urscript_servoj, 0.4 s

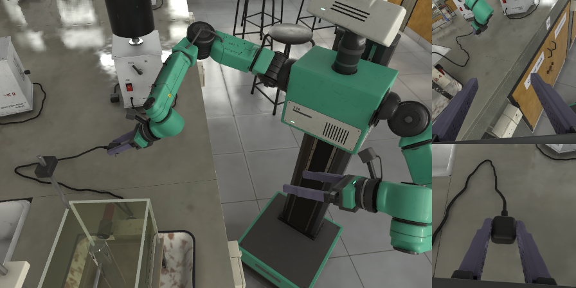R joints -43 113 29 98 -136 70 99, 511 -504 971, 44 -72 -53, -85 -53 1, 35. L joints 32 44 -13 108 -70 85 -66, 387 55 1101, 0 -90 -43, -95 13 -27, 80. Torso joints 737. Camera 868 176 1665, -57 -43 -70, -61 79 1
servoj([-0.7501, 1.9735, 0.5048, 1.7035, -2.3823, 1.2237, 1.7238]) # right
rq_move(144) # right
servoj([0.5557, 0.7623, -0.2194, 1.8818, -1.2157, 1.4825, -1.1546]) # left
rq_move(0) # left
set_torso([0.737])

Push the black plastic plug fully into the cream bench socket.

servoj([-0.7301, 1.9726, 0.5055, 1.7156, -2.3748, 1.2426, 1.7132]) # right
rq_move(176) # right
servoj([0.5547, 0.7630, -0.2184, 1.8822, -1.2156, 1.4824, -1.1549]) # left
